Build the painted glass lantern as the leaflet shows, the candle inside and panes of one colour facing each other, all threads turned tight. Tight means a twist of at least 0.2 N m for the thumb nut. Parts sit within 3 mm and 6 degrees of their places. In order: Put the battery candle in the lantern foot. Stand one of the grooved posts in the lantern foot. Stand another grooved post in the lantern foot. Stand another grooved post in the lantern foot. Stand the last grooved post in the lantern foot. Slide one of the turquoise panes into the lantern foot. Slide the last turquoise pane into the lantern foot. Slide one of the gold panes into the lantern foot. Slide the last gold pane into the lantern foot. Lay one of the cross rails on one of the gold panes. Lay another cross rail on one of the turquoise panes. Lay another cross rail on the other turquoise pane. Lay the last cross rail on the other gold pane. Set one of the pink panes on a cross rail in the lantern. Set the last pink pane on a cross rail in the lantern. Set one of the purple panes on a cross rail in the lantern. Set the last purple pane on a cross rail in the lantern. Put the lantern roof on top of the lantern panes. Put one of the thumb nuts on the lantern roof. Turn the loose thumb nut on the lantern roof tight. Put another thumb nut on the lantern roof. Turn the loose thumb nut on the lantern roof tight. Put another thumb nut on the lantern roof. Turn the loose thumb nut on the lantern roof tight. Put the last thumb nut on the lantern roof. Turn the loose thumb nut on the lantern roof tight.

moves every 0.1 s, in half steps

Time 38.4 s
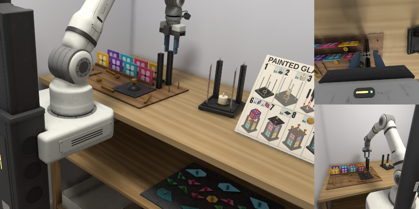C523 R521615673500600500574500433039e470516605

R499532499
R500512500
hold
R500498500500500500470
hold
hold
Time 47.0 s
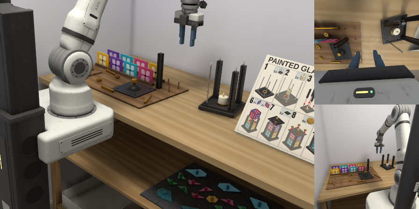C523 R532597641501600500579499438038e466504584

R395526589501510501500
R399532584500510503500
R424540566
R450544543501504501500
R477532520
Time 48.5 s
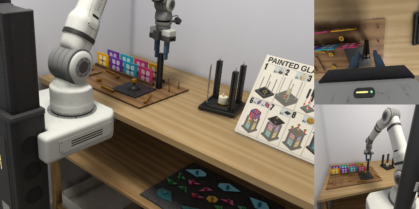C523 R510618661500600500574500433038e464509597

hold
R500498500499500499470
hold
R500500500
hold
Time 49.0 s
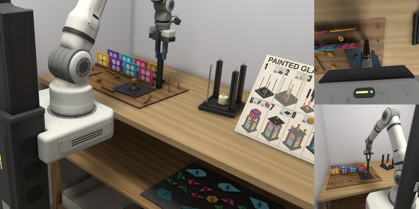C523 R510619661500600500574499433021e464509597

hold
hold
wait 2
R500476500
R500448500
R503418497
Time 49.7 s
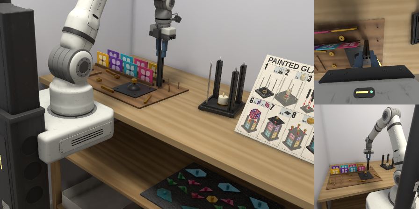C523 R510614661500600500574499433019e463508595

R509406487500498500500
R530398467501494501500
R551398447501490501500
R567404429500488500500
R577412421499488499500
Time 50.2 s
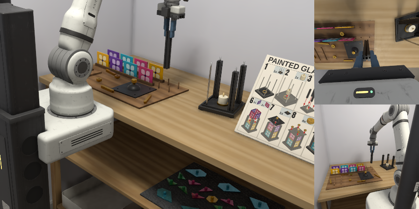C523 R519590651500600500578501437019e460503584

R581420417499486499500
R584426414500486500500
R585430412500486500500
R585434412499488499500
R586442411499488499500
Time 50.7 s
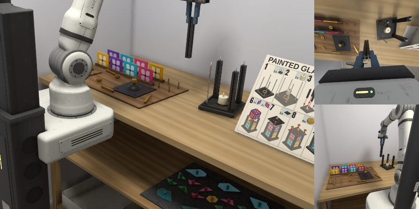C523 R538573631499600501584501446019e464501576

R584456414499490499500
R565484432500492500500
R543508455
R520514481
R507506493
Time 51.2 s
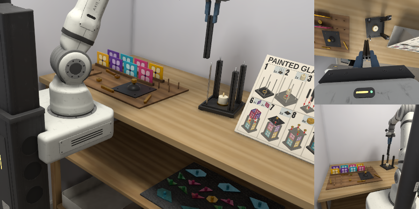C523 R554568614499600500587501452019e470503573

hold
hold
hold
R506500500498500496500
R510500498497500494500
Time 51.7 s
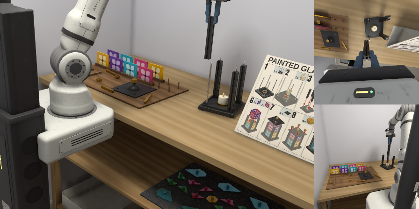C523 R554568614501600499587499452019e470503573

R513502495495500493500
R513506495495500493500
R508514497
R503520500
R500522500
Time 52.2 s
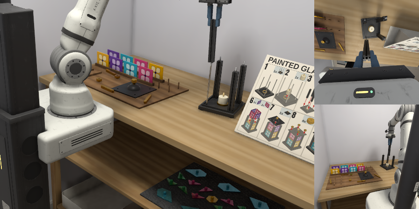C523 R557571613505600497587494452019e470503573

R499520501
R497518500
R500514500
R507510495506500505500
R512508492508500510500
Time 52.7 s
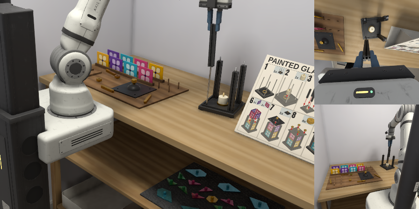C523 R557575613503600499587497452019e471504573

R511506494506500508500
hold
hold
hold
hold
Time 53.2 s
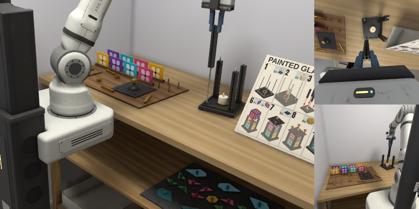C523 R558576612500600500587500452019e474505573

R500524500
R500554500
R500582500
R500594500
R500602500
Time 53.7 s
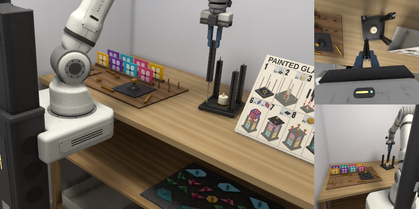C523 R558590612501600500587500452020e476506574

R500602500
R500598500
R500590500
R500568500
R499546499500500500515
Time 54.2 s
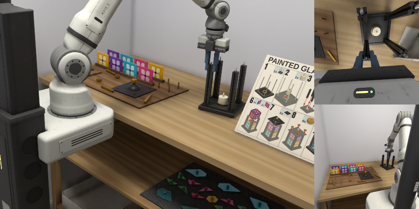C523 R558615612501600500588500452019e483510578

R499520499
hold
hold
hold
hold
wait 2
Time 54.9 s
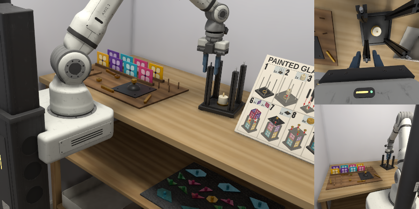C523 R558616612501600500588500452035e484511578

R499470501
R499438501
R492418506500498500500
R484422515500496500483
R455446543499486501500
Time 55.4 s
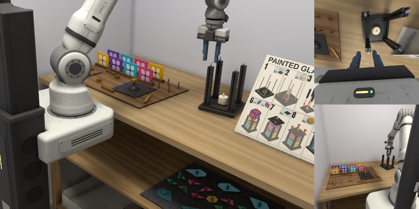C523 R556603614501600500588499453035e478507576

R427472569499474501500
R407496588500460500500
R402510592500454500500
R402518592500450500500
R402524592501450501500
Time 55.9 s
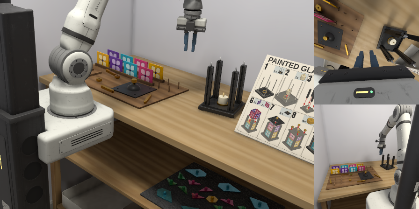C523 R535601634501600499599499484018e468504582

R402528590501450501500
R402530590501450501500
R404532591500450500500
R405534592501450501500
R404536591501450501500
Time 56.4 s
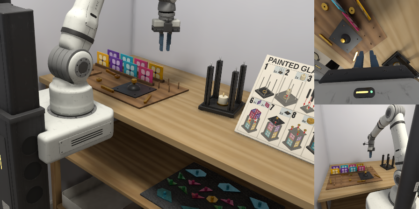C523 R511609658501600500596499527018e461506592

R405536589501450501500
R405538589500450500500
R407542591501452501500
R409550588501454501500
R415554582501458501500
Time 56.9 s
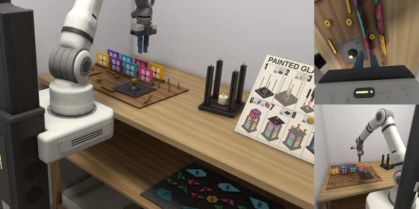C523 R487619680500600500576500565018e456512607

R435554563500472500500
R458550540501486501500
R481532518501496501500
hold
hold
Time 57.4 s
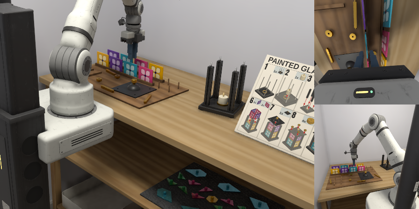C523 R477629690500600500567500575018e453518616

hold
hold
R500518500
R500536503
R500546503
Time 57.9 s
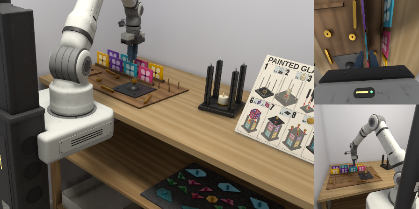C523 R478631690500600500567500574018e454519617

R501540501
R500524497
hold
hold
R500498500500500500482
